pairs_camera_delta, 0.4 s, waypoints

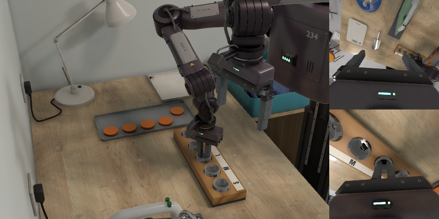R 130 156 1484, 2 84 53, -87 -25 43, 14. L 161 4 934, 1 85 53, -59 -42 68, 110. Base. Camera 1774, -1 -84 -53

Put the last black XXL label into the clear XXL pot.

R: position x=-6 y=-42 z=-5 rotation rx=-0.2 ry=-0.1 rz=+0.1 | L: position x=+0 y=+0 z=+0 rotation rx=+0.0 ry=+0.0 rz=+0.1 | base forward=+0 left=+0 turn_left=+0.0
